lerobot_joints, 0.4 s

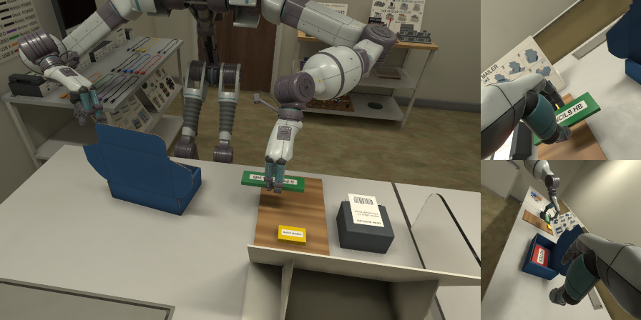R joints 47 52 -14 123 80 -66 -30, 619 -204 197, 22 18 -96, 39 89 26, 44, tips 22 14 153, 22 102 155, 9 54 93. L joints 74 71 -57 115 48 -60 47, 698 369 123, 1 0 -100, -100 3 -1, 46, tips 21 -19 153, 30 -85 155, 6 -85 154. Torso joints 433. Base. Camera 1353 363 681, -79 -11 -61, -16 99 3
{"right_j1.pos": 46.6, "right_j2.pos": 51.6, "right_j3.pos": -14.4, "right_j4.pos": 122.9, "right_j5.pos": 80.2, "right_j6.pos": -66.0, "right_j7.pos": -30.0, "right_grip.pos": 37, "right_thumb_x.pos": 21.6, "right_thumb_y.pos": 13.9, "right_thumb_z.pos": 153.4, "right_index_x.pos": 21.5, "right_index_y.pos": 102.0, "right_index_z.pos": 154.6, "right_middle_x.pos": 8.7, "right_middle_y.pos": 54.4, "right_middle_z.pos": 92.9, "left_j1.pos": 73.9, "left_j2.pos": 70.7, "left_j3.pos": -56.6, "left_j4.pos": 114.9, "left_j5.pos": 47.9, "left_j6.pos": -59.5, "left_j7.pos": 46.7, "left_grip.pos": 38, "left_thumb_x.pos": 20.7, "left_thumb_y.pos": -19.2, "left_thumb_z.pos": 153.1, "left_index_x.pos": 29.7, "left_index_y.pos": -85.0, "left_index_z.pos": 154.9, "left_middle_x.pos": 5.9, "left_middle_y.pos": -85.3, "left_middle_z.pos": 154.1, "t1.pos": 433.0, "forward.pos": 0.0, "left.pos": 0.0, "turn_left.pos": 0.0}

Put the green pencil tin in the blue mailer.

{"right_j1.pos": 46.7, "right_j2.pos": 51.6, "right_j3.pos": -14.3, "right_j4.pos": 122.8, "right_j5.pos": 80.3, "right_j6.pos": -66.0, "right_j7.pos": -30.0, "right_grip.pos": 37, "right_thumb_x.pos": 21.5, "right_thumb_y.pos": 14.1, "right_thumb_z.pos": 153.4, "right_index_x.pos": 21.4, "right_index_y.pos": 102.2, "right_index_z.pos": 154.6, "right_middle_x.pos": 8.6, "right_middle_y.pos": 54.3, "right_middle_z.pos": 93.5, "left_j1.pos": 76.6, "left_j2.pos": 61.0, "left_j3.pos": -58.4, "left_j4.pos": 121.4, "left_j5.pos": 42.1, "left_j6.pos": -70.2, "left_j7.pos": 51.9, "left_grip.pos": 26, "left_thumb_x.pos": 21.5, "left_thumb_y.pos": -29.3, "left_thumb_z.pos": 151.8, "left_index_x.pos": 29.5, "left_index_y.pos": -78.7, "left_index_z.pos": 152.9, "left_middle_x.pos": 6.0, "left_middle_y.pos": -82.2, "left_middle_z.pos": 153.0, "t1.pos": 432.6, "forward.pos": 0.1, "left.pos": 0.0, "turn_left.pos": 0.0}
